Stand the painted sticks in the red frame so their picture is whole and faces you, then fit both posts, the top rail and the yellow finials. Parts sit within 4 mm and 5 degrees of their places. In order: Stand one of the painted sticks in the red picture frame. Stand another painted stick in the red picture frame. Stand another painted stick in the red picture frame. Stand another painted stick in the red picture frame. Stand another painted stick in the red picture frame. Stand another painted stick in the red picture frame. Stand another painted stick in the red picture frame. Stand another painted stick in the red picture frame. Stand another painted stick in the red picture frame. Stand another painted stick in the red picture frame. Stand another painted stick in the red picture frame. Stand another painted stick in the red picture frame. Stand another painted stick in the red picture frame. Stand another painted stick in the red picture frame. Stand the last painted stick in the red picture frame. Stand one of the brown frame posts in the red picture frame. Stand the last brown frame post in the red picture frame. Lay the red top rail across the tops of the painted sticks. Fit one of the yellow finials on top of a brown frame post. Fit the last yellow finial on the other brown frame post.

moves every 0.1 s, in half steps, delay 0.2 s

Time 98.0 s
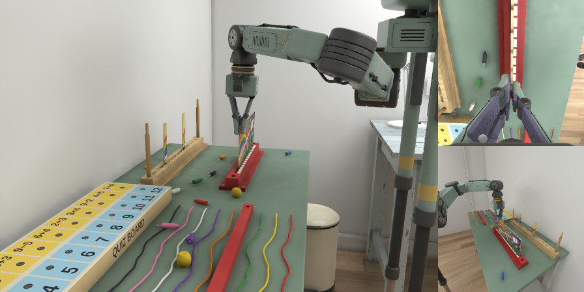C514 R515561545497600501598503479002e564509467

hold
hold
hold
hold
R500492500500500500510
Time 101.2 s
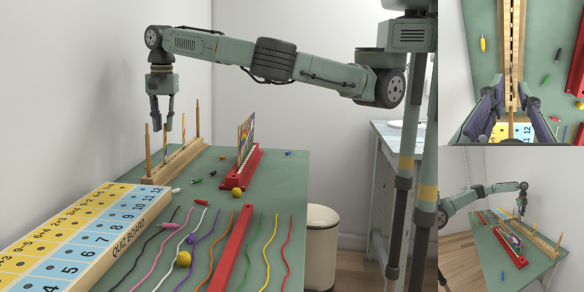C514 R460560554500600500598500479021e531511500

hold
R500492500
R500478500
R502464501
R507452499
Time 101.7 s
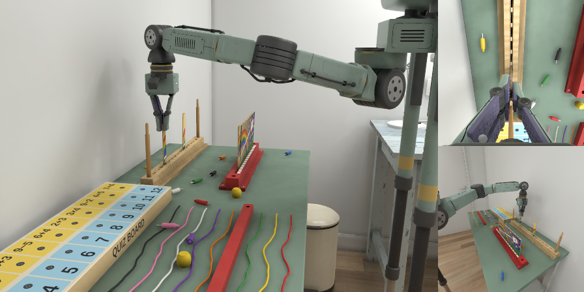C514 R460560554500600500598500479002e532511500

R521456492
R544474485e527480464
R569490479e541484444
R587496474e551490433
R593500470e556496431
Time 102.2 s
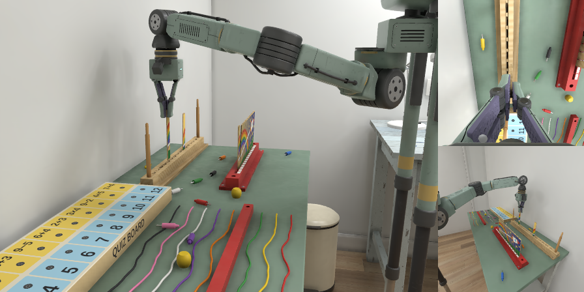C514 R465550553500600500598500479002e535506497

R596502469e559498435
R597504470e562500438
R598502468e564500442
R595504471e564502448
R593508475e560506455
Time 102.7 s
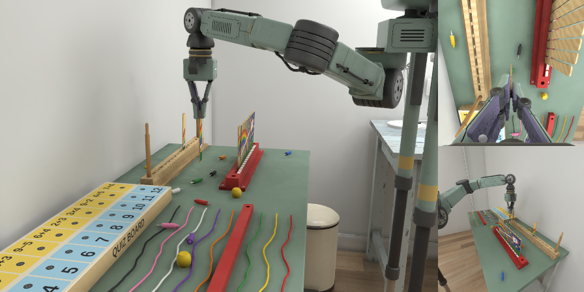C514 R490550545499600500598501479002e550504479

R580508480e555506462
R554506487
R529506494
R512502499
R503500499
